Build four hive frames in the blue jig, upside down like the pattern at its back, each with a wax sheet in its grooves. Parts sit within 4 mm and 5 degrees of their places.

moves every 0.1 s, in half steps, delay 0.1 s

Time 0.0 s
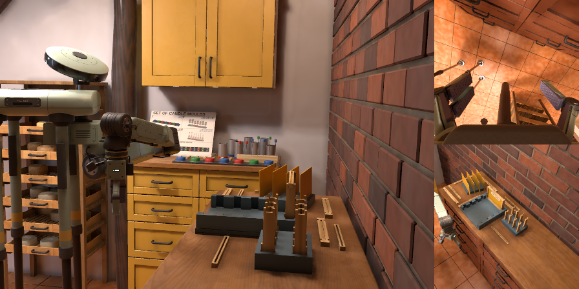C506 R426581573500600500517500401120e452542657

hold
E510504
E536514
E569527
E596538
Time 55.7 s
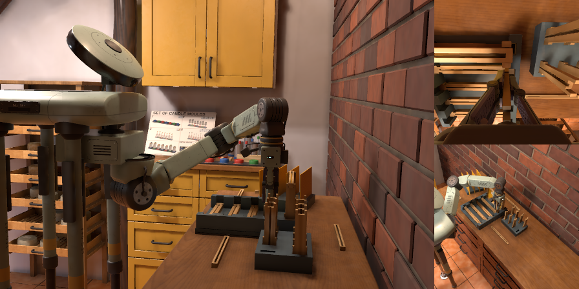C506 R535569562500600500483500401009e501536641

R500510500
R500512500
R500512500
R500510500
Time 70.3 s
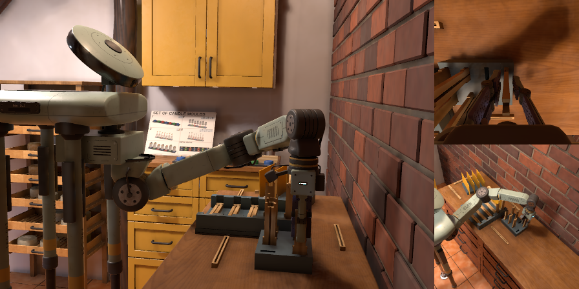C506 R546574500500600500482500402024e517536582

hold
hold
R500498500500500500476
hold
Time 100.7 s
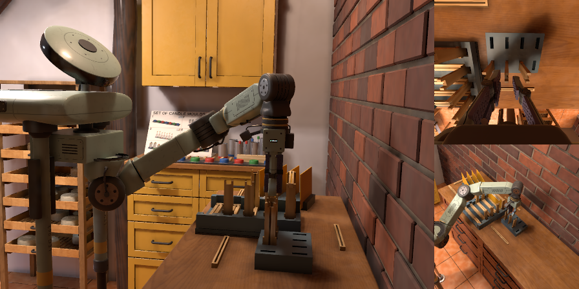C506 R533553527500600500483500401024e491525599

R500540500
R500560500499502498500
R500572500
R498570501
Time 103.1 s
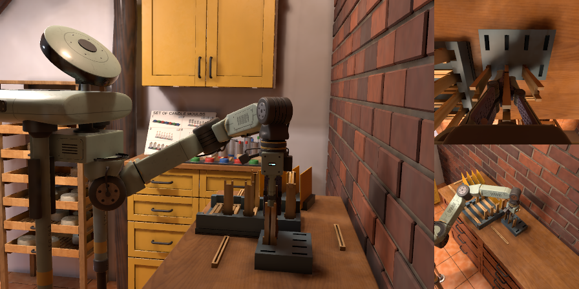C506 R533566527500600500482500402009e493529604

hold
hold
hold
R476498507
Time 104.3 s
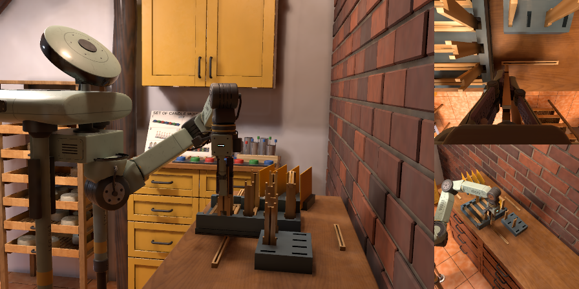C506 R500559549502600499482500402009e483528630

R453498604e435512589
R484502615502498503500e436526586
R516506617502498503500e444536575
R540510615e427514566
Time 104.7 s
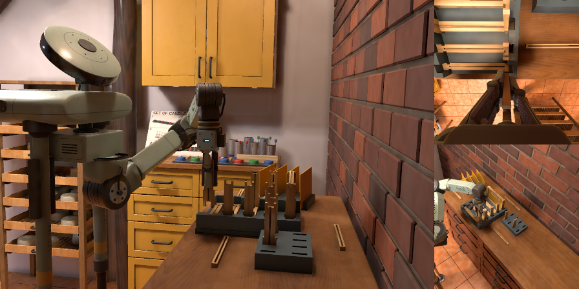C506 R493559573501600500483500401009e470532650

R551514611e431508553
R556518608e436502541
R560522602e451508532
R557524594e473520525
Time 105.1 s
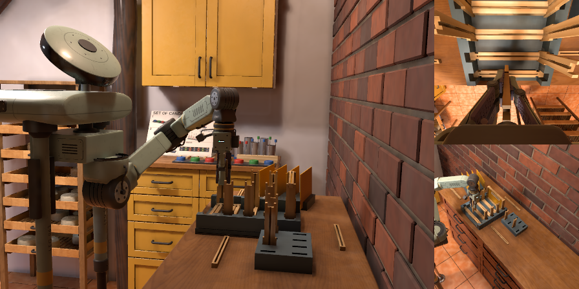C506 R504563596499600500483500401009e455535663

R552526583e478514517
R539522561e475494509
R524514539e481490504
R513508518
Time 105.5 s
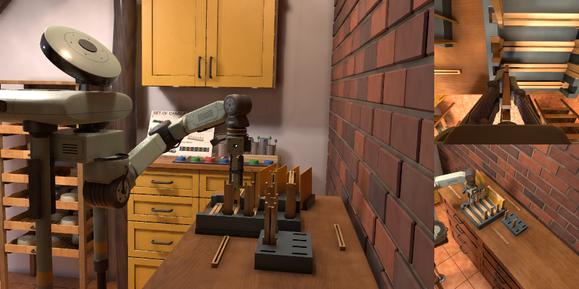C506 R514568612500600500483500401009e449537667

hold
hold
hold
hold
hold
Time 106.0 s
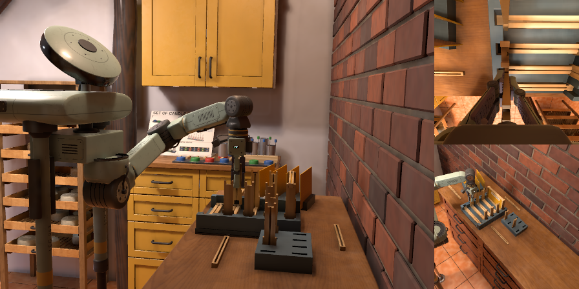C506 R515568613500600500483500401009e448537667

R501500502
R500502504
R500508504
R499510503
R500510500
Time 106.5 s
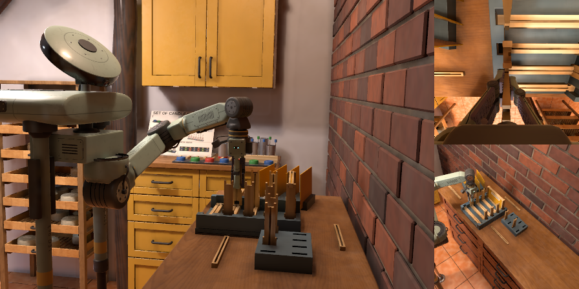C506 R515569614500600500483500401009e448538667

R500510500
R500510500
R500510500
R500510500
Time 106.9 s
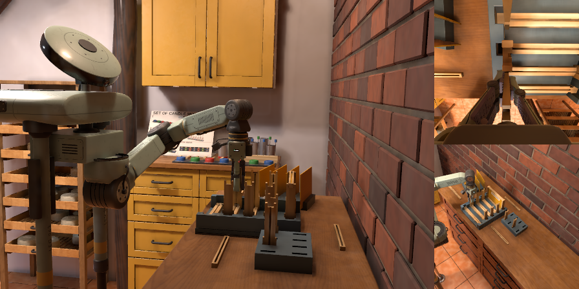C506 R515572614500600500483500401009e448539668

R500510500
hold
R500502500
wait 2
R500502500500500500515
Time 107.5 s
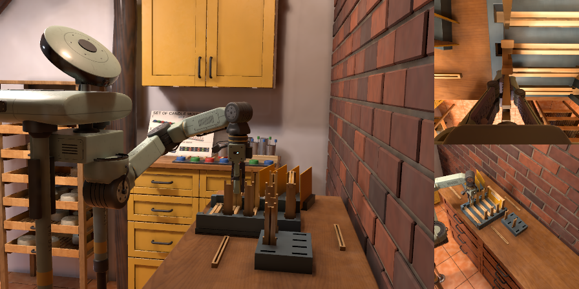C506 R515573614500600500483500401009e448540668

hold
R500500500
hold
hold
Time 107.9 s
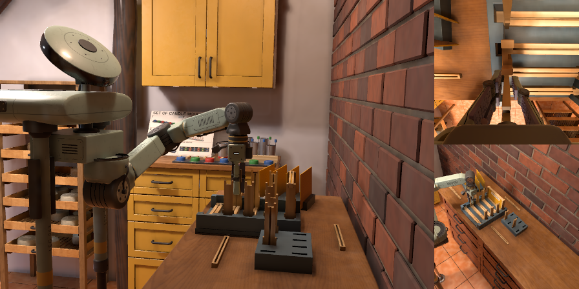C506 R515573614500600500483500401024e448540668

hold
R489496504
R467490511
R450478510
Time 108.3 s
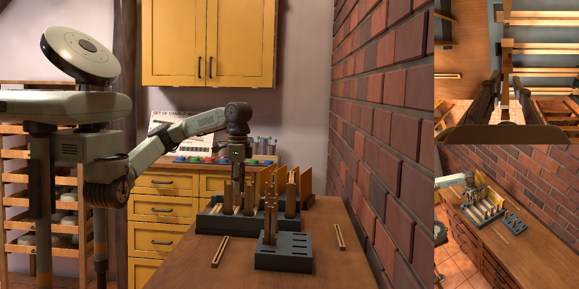C506 R514573614500600500483500401024e447540668

R443466500
R456456474
R482450444
R511450418e567470460
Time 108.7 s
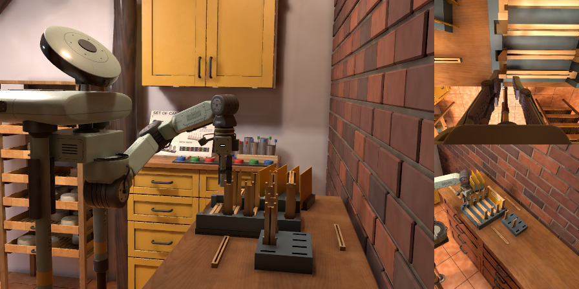C506 R503566613501600500483500401024e440537670

R533456403e599484447
R543460393e609486432
R546464389
R543470389
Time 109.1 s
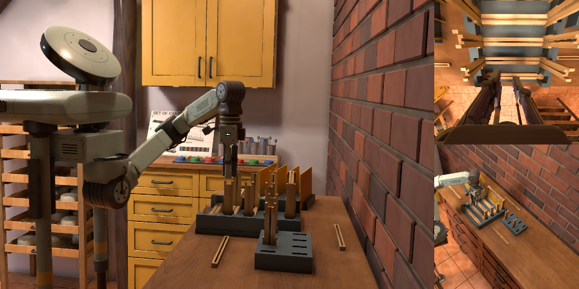C506 R509556593500600500483500401024e459532658

R538472384
R533478383
R526484380
R524492379
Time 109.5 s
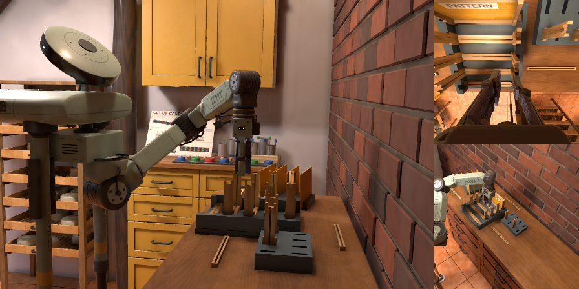C506 R517549568499600501483501401024e474524638

R525498381e554500401
R530502382e554512396
R539508382
R539514386
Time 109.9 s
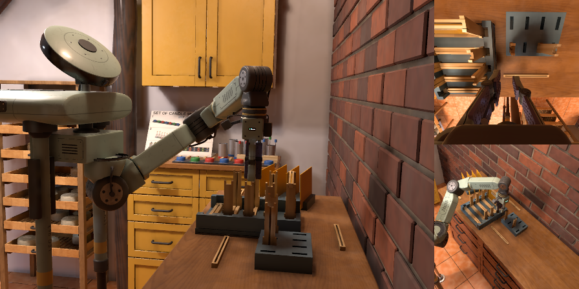C506 R522548541499600501483501401024e486523615

R535518402
R529520422
R518518446
R508514470
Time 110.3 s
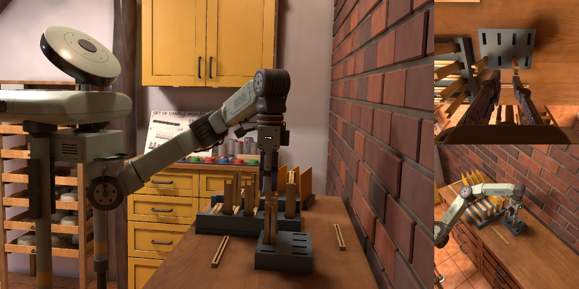C506 R530551519499600501483501401024e492525593

R503506489
R501502497497502499500
hold
hold
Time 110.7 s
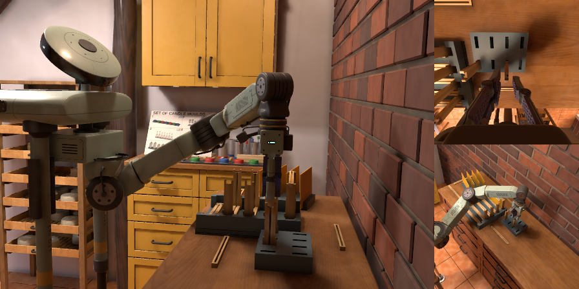C506 R530553515500600500483500402024e492526589

hold
R501520502
R501540502
R502560499
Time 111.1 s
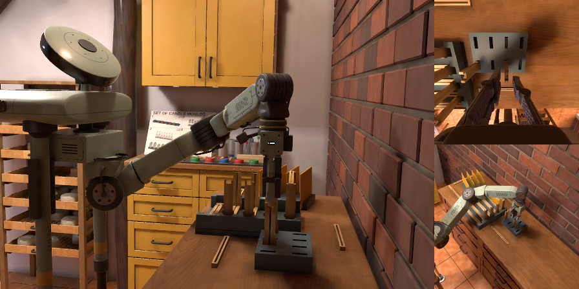C506 R530555515500600500482500402024e493527591

R502572499
R500570500
R500558500
R500540500
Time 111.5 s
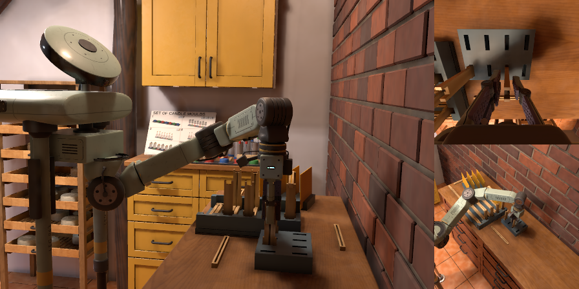C506 R531569515500600500482500402024e496533595

R500524500
hold
R500502500
R500500500500500500476
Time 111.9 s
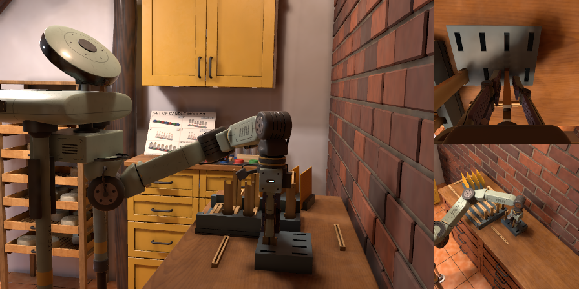C506 R531575515500600500482500402024e497536596

hold
hold
hold
hold
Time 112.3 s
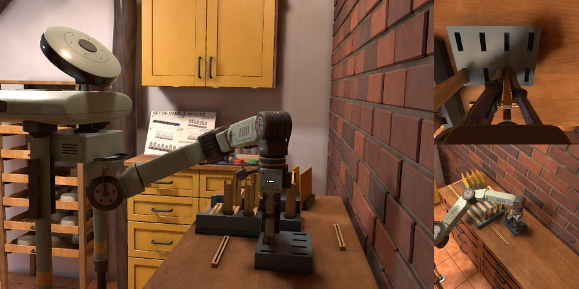C506 R531576515500600500482500402010e497536596

hold
hold
hold
R500496500
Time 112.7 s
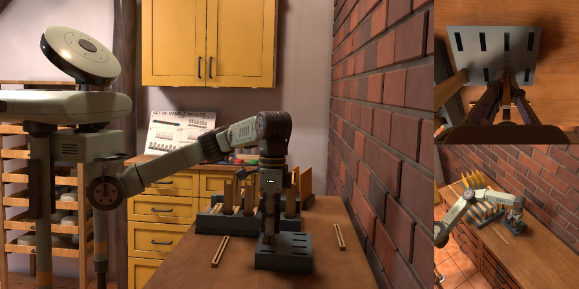C506 R531575515500600500482500402009e497536596

R500478500
R500458500
R500444500
R499442498
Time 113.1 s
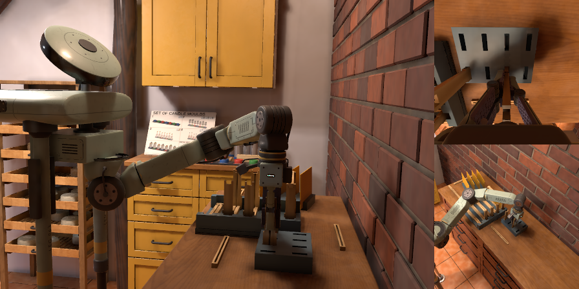C506 R531571515500600500482500402009e496534595

R500464500
R500490500
hold
hold
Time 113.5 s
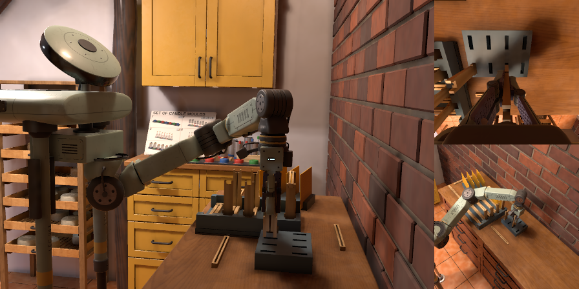C506 R531563515500600500482500402009e495530593

R485498518
R467496539e488486553
R446492563
R428490580
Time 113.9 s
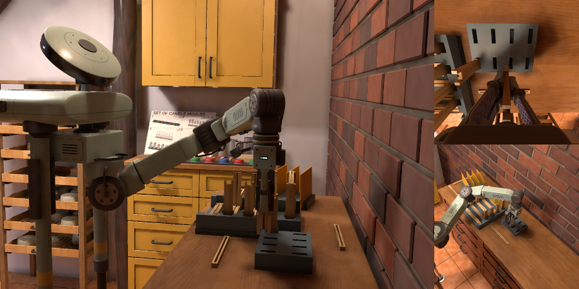C506 R525562521501600500482500402009e493529599

R421490588501500502500
R416488591
R414488592
R418490594
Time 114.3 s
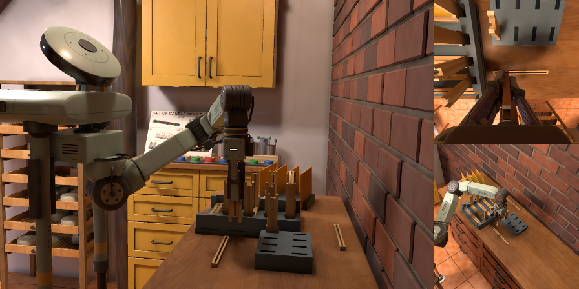C506 R508560540502600499482500402009e486527621

R425492599e448508591
R435494605502498503500e442516592
R462498611e446532588
R489504619e442540585
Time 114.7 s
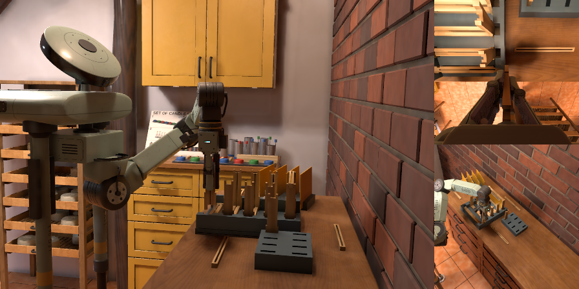C506 R493559562502600500483500401009e475529643

R510510623e422524581
R519514620e402502571
R523518622e400504563
R523522618e414514551
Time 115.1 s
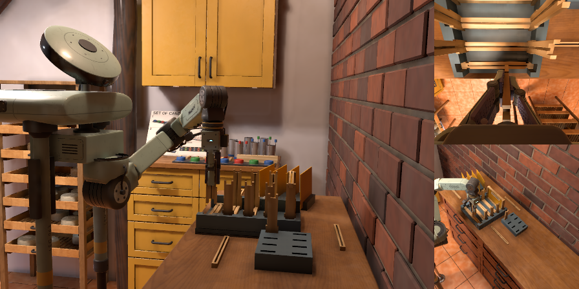C506 R495561589500600500483500401009e457535661

R525526610e420508538
R522526596e432502527
R516520569e460510518
R511514544e481514511
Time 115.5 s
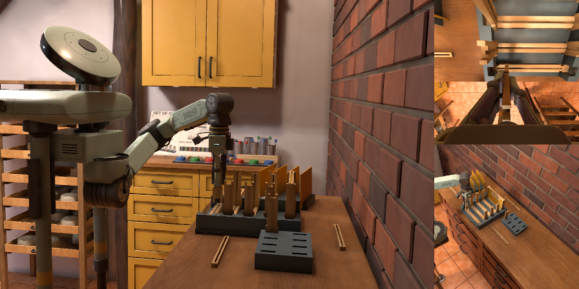C506 R499567611500600500483500401009e440537670

R506508522e493508504
hold
R500500500
hold
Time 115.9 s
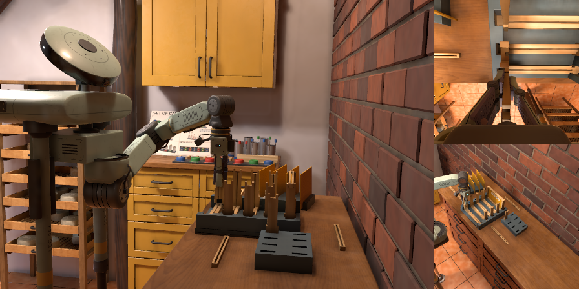C506 R500568616500600500483500401009e437539672

hold
R501500502
R500502504
R500508504
R501510502
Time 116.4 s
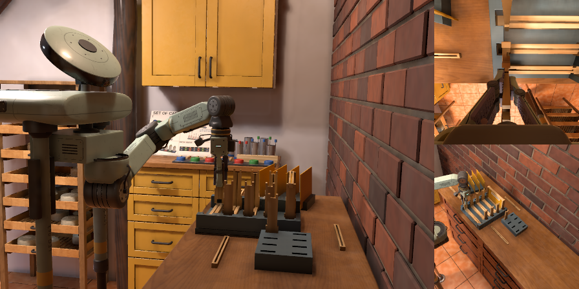C506 R501569616500600500483500401009e437539672

R502510499
R500510500
R500512500
R500512500
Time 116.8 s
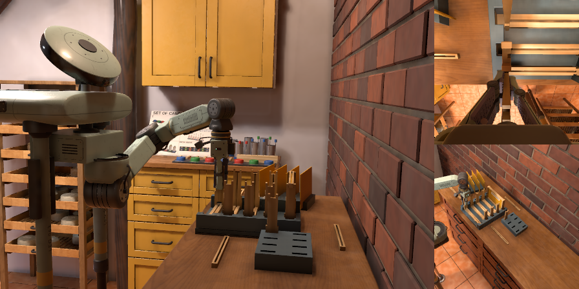C506 R501571616500600500483500401009e437541672

R500510500
R500510500
hold
hold
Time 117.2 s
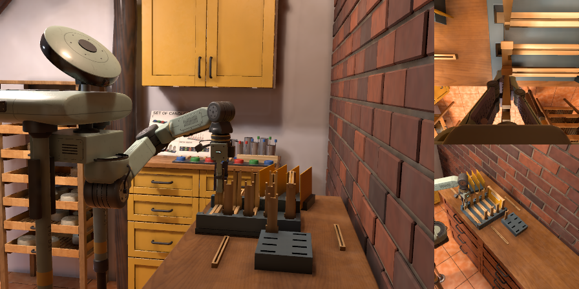C506 R501573616500600500483500401009e437542673

R500502500500500500515
hold
hold
hold
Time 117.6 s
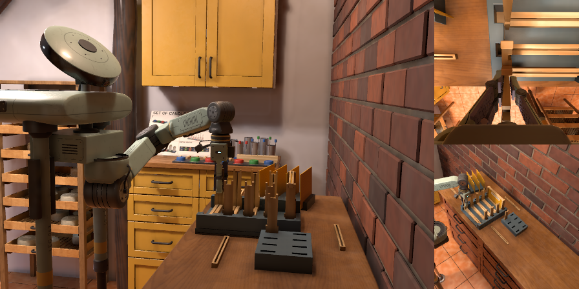C506 R501573616500600500483500401016e437542673

hold
hold
R496500500
R476496507500496500500
R455490509500490500500
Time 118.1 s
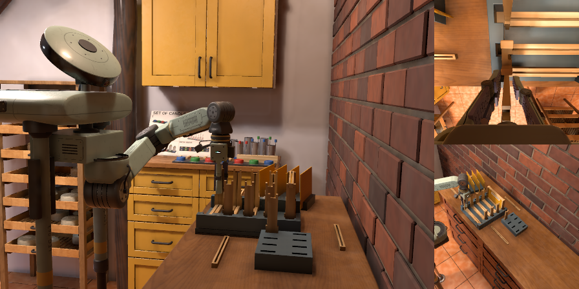C506 R500573616500600500483500401024e437542673

R446482503500476500500
R450476493501460502500e449460494
R471472482501448502500e473456488
R492470470500438500500e508470486
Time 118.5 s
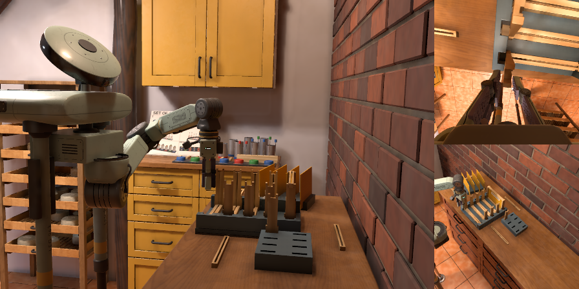C506 R490570617500600501501501400024e427538674

R512472464498434501500e543490487
R523474459498434501500e561496486
R530474456500436500500e563490481
R535476455500438500500e567492476
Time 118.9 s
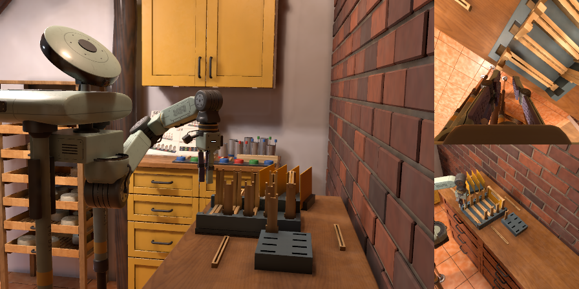C506 R491563609500600500548500412024e434534671

R538478453500438500500e575502474
R542478451500436500500e579504469
R542478449499436498500e569494464
R543478446499436498500e563488460
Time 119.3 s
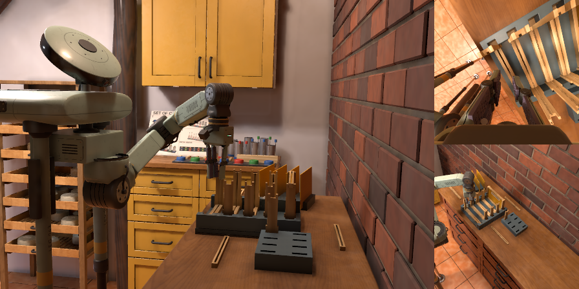C506 R500558599499600500583501445024e450533664

R543478442500438500500e559482453
R544480439500440500500e554478449
R543480434499438498500e542466444
R541482431499438498500e541470442
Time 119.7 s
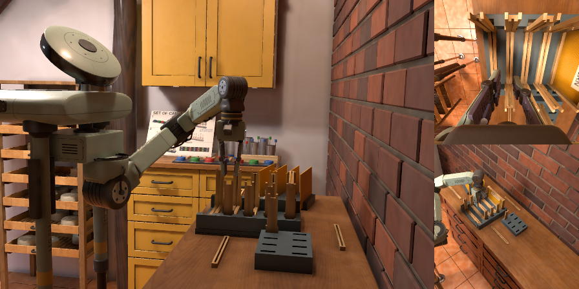C506 R509553586499600500599501490024e463529653

R541484426501438497500e547478437
R541488422501440497500
R538492426499440498500e537480436
R536496429499438498500e538492437
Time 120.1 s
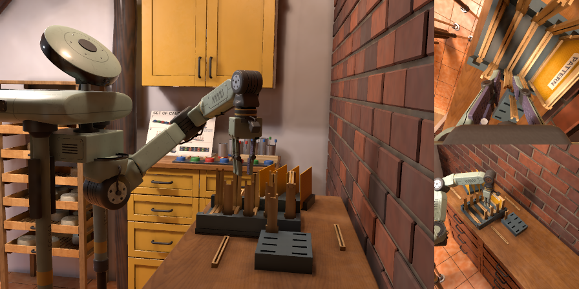C506 R518550569499600501593501536024e473522639

R537500431499438498500e539502439
R534502435499438498500e537504440
R534506437499438498500e529500442
R534508442501438497500e530508444
